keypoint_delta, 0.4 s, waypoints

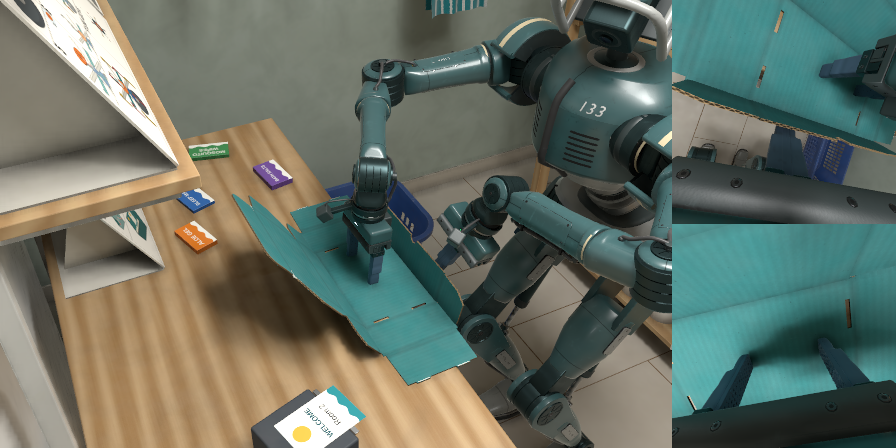R 37 964 1042, -8 100 -4, -44 0 90, 79. L 179 925 993, -45 88 12, -49 -36 80, 0. Base. Camera 1840, -1 64 77, 100 2 0

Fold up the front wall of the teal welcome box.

R500509500503502498498500506 L453509467493491521495497515 B500500500
